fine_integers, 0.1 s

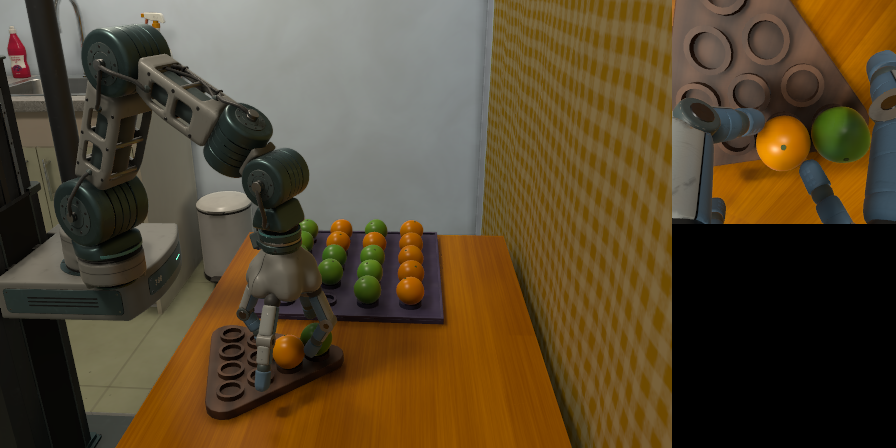R 481 -283 58, 1 0 -100, 98 -20 0, 51, tips 0 -36 157, 99 0 155, 0 34 157, -99 0 155. Base. Camera 650 -1096 580, -10 92 -37, 99 10 -3
48060,-28266,5778,24314,19851,68,5068,0,-3570,15696,9894,0,15548,0,3397,15734,-9898,0,15544,0,0,0

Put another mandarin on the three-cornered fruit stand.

48056,-28263,5782,24316,19853,66,5853,0,-3830,15698,11458,0,14615,0,3894,15740,-11512,0,14561,0,0,-3
